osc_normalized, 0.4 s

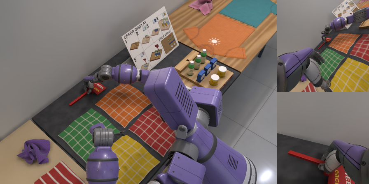R 784 -188 15, 15 39 -91, 93 -36 0, 2, tips 16 34 124, 16 58 125, 6 44 65, -10 41 57. L 441 166 224, 0 0 -100, -78 63 0, 62, tips 15 -8 124, 24 -85 125, 6 -86 126, -10 -40 66. Base. Camera 30 623 1256, 28 -57 -77, -91 -41 -3

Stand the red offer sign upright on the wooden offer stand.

[-0.021, -0.002, 0.084, 0.000, 0.000, 0.000, 1.00, 0.000, 0.000, 0.000, 0.000, 0.000, 0.000, 0.000, 0.007, -0.008, 0.000, 0.005, -0.007, 0.000, 0.000, 0.000, 0.000, 0.000, 0.000, -0.31, 0.000, 0.000, 0.000, 0.000, 0.000, 0.000, 0.000, 0.000, 0.000, 0.000, 0.000, 0.000, 0.000, 0.000, 0.000]
